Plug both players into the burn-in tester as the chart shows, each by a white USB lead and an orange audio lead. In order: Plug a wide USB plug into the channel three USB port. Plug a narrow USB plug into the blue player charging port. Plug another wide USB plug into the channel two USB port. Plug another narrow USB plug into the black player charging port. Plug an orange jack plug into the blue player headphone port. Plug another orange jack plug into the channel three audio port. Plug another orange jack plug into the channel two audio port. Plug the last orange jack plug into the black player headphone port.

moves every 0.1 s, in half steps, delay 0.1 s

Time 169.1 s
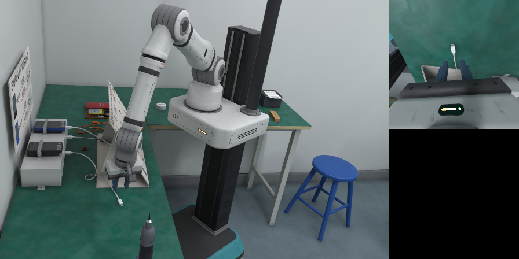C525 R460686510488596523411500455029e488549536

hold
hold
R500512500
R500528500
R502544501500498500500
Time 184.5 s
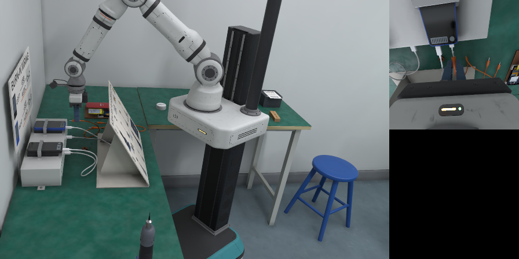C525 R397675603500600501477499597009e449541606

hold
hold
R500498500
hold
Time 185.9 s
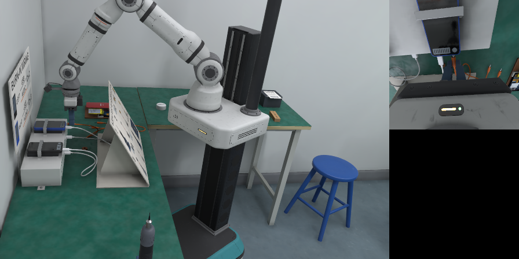C525 R392676602500600500477500597009e447544606

R491502500499502502500
R485502499
R479502498501502503500
R477502497
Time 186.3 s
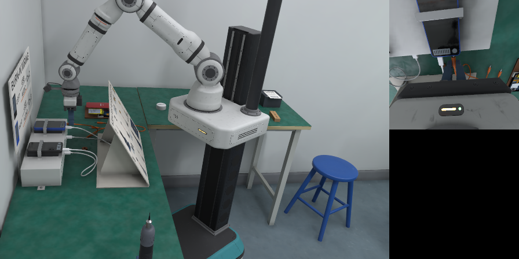C525 R391676602500600500477500597009e446545606

R480502499
R483502498500500504500
hold
hold
R493500501500500504500
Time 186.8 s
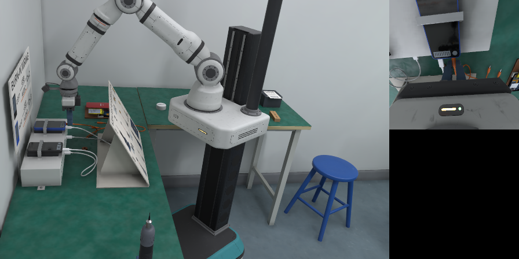C525 R391676602501600501477500597009e446545605

R501500503499500502500
R503498504
hold
hold
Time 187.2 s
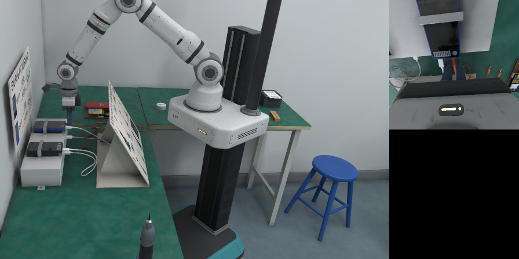C525 R391676602500600500477500597009e446544606

R503498504500500500511
R501496503
R504478505
R508458506502504501500
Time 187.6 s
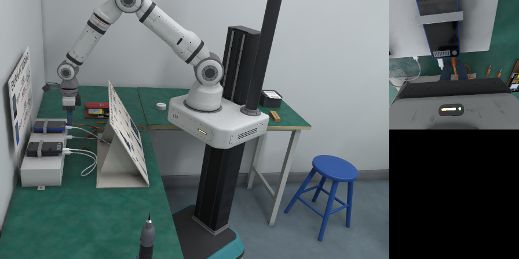C525 R391675602500600500477500597020e447544606

R517442523503518499500
R529442544501536498500
R535462566499556497500
R540488575500570496500
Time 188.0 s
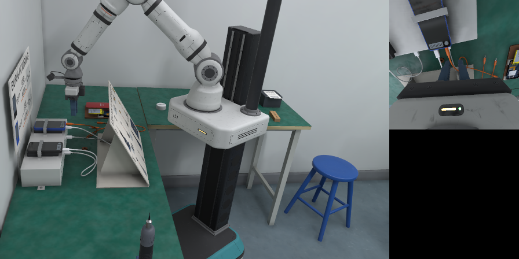C525 R396664610501600500499500600020e454535611

R540504580500576496503
R537504580500576496500
R540502580500576496500
R541502573499576497500
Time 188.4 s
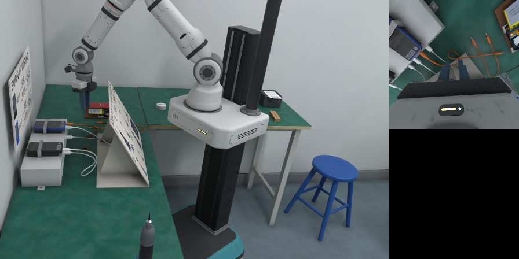C525 R404665626503600498550500587023e456533620

R541502569501576498500
R542502567501576498500
R543500565501576498500
R544502562500578500500
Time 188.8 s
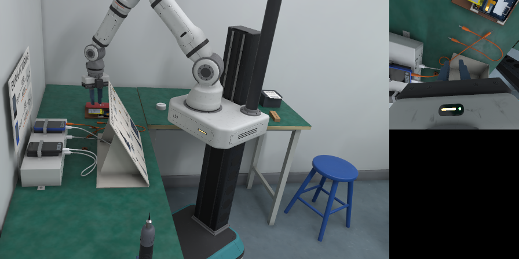C525 R412666640502600496587500549023e460531629

R546502558500578500503
R546504558500576500500
R547504561501576498500
R547508561501574498500
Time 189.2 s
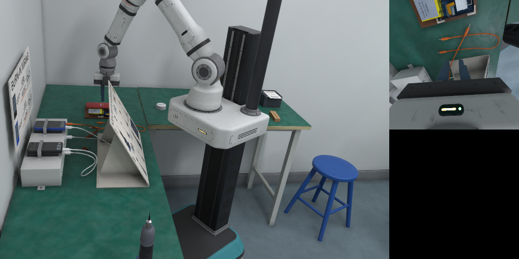C525 R421667652500600494600500497026e465529637

R544524557501570498500
R539542550500560500500
R526564532500538500500
R514574512503518499500
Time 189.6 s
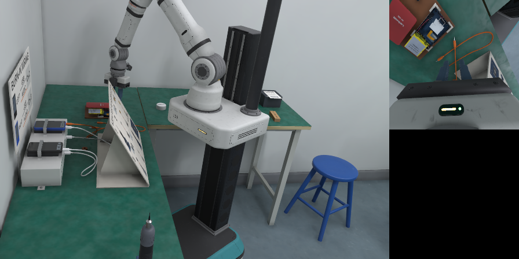C525 R429674662497600494591500458026e465533646

R507572499
R502556496
R502532501
hold
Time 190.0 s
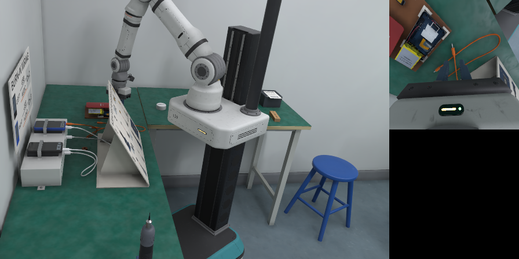C525 R429686662498600495590500456026e458541650

hold
hold
hold
R503518506500496500497
R506536514500490500493
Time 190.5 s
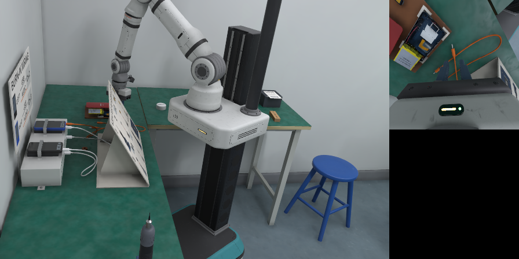C525 R429686662498600496590500456026e458542650

R509550518498488499500
R508552515500490500500
R504548509500494500500
R502536501
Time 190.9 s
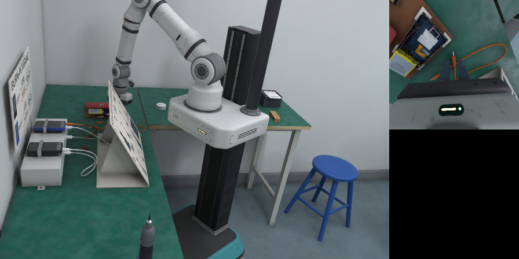C525 R431696666498600495593500462019e454550655

R497522492
R496510486
R497504489
R498502495
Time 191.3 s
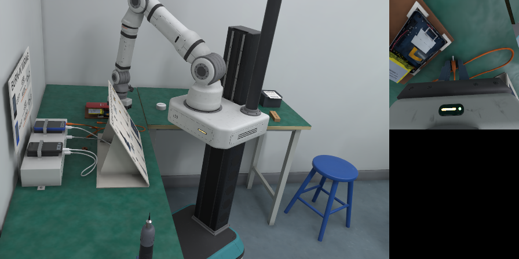C525 R430700664498600495593500463019e452553655

hold
R499502497499500502482
hold
R499502497500500500500
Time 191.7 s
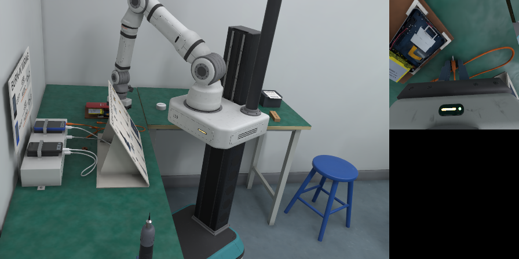C525 R430700664498600495593500463019e452553655

hold
hold
hold
hold
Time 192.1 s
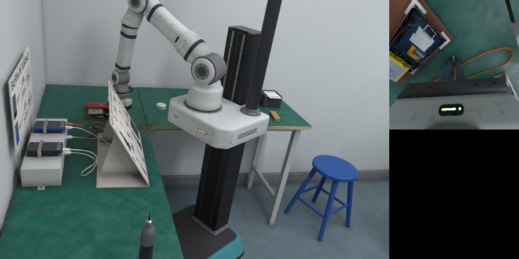C525 R431700664499600495593499463009e452553655

hold
R493484496
R486462493500498500500
R470434484500496500500
R455418479497490501500
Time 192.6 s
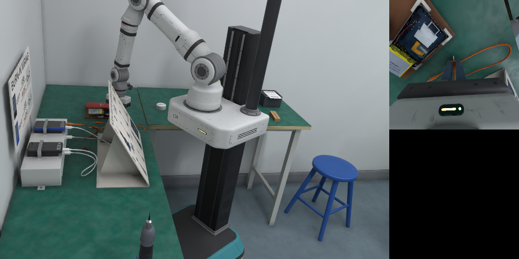C525 R428693662499600495594500465009e454547651

R434422470499464502500
R420438463499436502500
R415464460501416503500
R418482459500408504500
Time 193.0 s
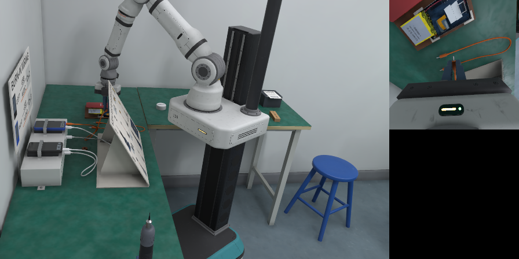C525 R413680655499600495600501501009e454541642

R428496457498406504500
R434496454499404502500
R445498446502402501500
R453498435502402501500
